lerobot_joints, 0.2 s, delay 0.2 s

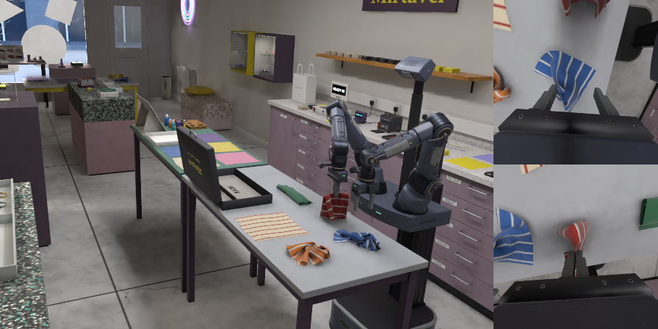R joints -17 42 27 93 -36 67 67, 423 22 984, 0 0 -100, -14 -99 0, 3. L joints 12 19 20 106 -30 62 -67, 422 222 993, 0 0 -100, -100 0 0, 72. Torso joints 518. Base. Camera 1736 1720 1774, -42 -86 -30, -90 43 4
{"right_j1.pos": -16.9, "right_j2.pos": 41.6, "right_j3.pos": 26.8, "right_j4.pos": 93.4, "right_j5.pos": -35.9, "right_j6.pos": 67.1, "right_j7.pos": 67.4, "right_grip.pos": 3, "left_j1.pos": 11.6, "left_j2.pos": 18.9, "left_j3.pos": 20.3, "left_j4.pos": 106.3, "left_j5.pos": -29.8, "left_j6.pos": 62.3, "left_j7.pos": -66.6, "left_grip.pos": 65, "t1.pos": 518.2, "forward.pos": 0.0, "left.pos": 0.0, "turn_left.pos": 0.0}

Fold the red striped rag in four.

{"right_j1.pos": -16.9, "right_j2.pos": 41.6, "right_j3.pos": 26.8, "right_j4.pos": 93.4, "right_j5.pos": -35.9, "right_j6.pos": 67.1, "right_j7.pos": 67.4, "right_grip.pos": 3, "left_j1.pos": 11.6, "left_j2.pos": 18.9, "left_j3.pos": 20.3, "left_j4.pos": 106.3, "left_j5.pos": -29.8, "left_j6.pos": 62.3, "left_j7.pos": -66.5, "left_grip.pos": 65, "t1.pos": 518.2, "forward.pos": 0.0, "left.pos": -0.1, "turn_left.pos": 0.0}
